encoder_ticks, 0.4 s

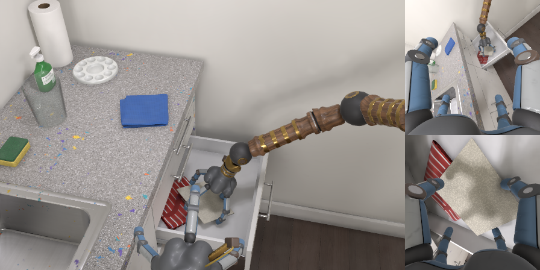R joints 67 58 -112 71 63 -36 -120, 736 -454 54, 42 14 -90, -70 68 -22, 170, tips 0 -95 179, 94 0 178, 0 95 179, -95 0 179. L joints 53 53 -63 117 -88 74 -124, 655 62 599, 18 -84 -50, -98 -15 -10, 195, tips 0 110 179, 110 0 179, 0 -110 179, -110 0 179. Torso joints 262. Camera 502 565 1418, 17 -70 -69, -97 -22 -1
2805,2710,778,2861,2766,1641,677,170,0,-95,179,94,0,178,0,95,179,-95,0,179,2656,2653,1334,3376,1045,2885,634,195,0,110,179,110,0,179,0,-110,179,-110,0,179,262

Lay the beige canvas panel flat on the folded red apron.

2800,2704,791,2840,2811,1661,632,170,0,-95,179,92,1,179,0,95,179,-95,0,179,2656,2653,1334,3375,1045,2885,634,195,0,110,179,110,0,179,0,-110,179,-110,0,179,262
